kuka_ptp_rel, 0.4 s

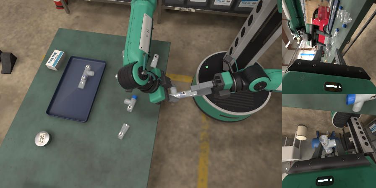R joints 64 72 -70 78 -56 94 76, 528 -489 107, -20 64 -74, -95 -31 0, 44. L joints 48 -14 -75 75 -156 23 -71, 511 -418 114, 31 -93 -20, -6 19 -98, 41. Torso joints 648. Camera 831 -527 732, -40 -12 -91, -19 98 -4

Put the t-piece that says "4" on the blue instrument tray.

R: PTP_REL {A1 1.11, A2 -2.59, A3 -0.01, A4 -6.83, A5 -2.61, A6 6.02, A7 -8.26}
R: GRIP(34.2)
L: PTP_REL {A1 -1.16, A2 3.50, A3 0.70, A4 6.11, A5 -0.64, A6 2.58, A7 0.37}
